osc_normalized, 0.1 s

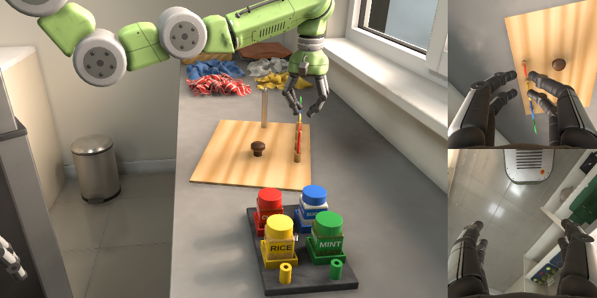R 383 -68 137, 0 0 -100, 0 100 0, 126, tips 18 -74 147, 18 74 147, -18 74 147, -18 -74 147. L 305 709 160, 0 -1 -100, -88 -47 1, 18, tips 18 17 147, 18 -17 147, -18 -17 147, -18 17 146. Base. Camera 869 -15 508, -69 56 -46, 64 77 -2

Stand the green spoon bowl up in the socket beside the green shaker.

[0.000, 0.000, 0.000, 0.000, 0.000, 0.000, -1.00, 0.000, 0.000, 0.000, 0.000, 0.000, 0.000, 0.000, 0.000, 0.000, 0.000, 0.000, 0.000, -0.029, 0.026, -0.002, -0.006, -0.001, 0.020, 0.72, 0.000, 0.000, 0.000, 0.000, 0.000, 0.000, 0.000, 0.000, 0.000, 0.000, 0.000, 0.000, 0.000, 0.000, 0.000]
